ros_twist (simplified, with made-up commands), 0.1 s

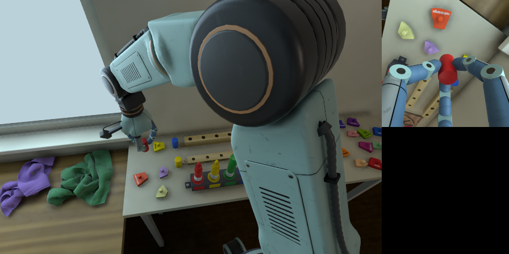R 449 135 167, 0 0 -100, 94 -33 0, 20, tips 0 -15 146, 17 10 146, -17 9 146. Base. Camera 44 173 661, 59 -32 -74, -47 -88 0

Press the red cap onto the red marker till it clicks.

twist: {linear: {x: -0.123, y: -0.113, z: 0.166}, angular: {x: 0.00, y: 0.00, z: 0.00}}
gripper: {position: 0.005}
thumb: {thumb_x: 0.000, thumb_y: 0.000, thumb_z: 0.000}
index: {index_x: 0.000, index_y: 0.000, index_z: 0.000}
middle: {middle_x: 0.000, middle_y: 0.000, middle_z: 0.000}
cmd_vel: {linear: {x: 0.000, y: 0.000}, angular: {z: 0.00}}
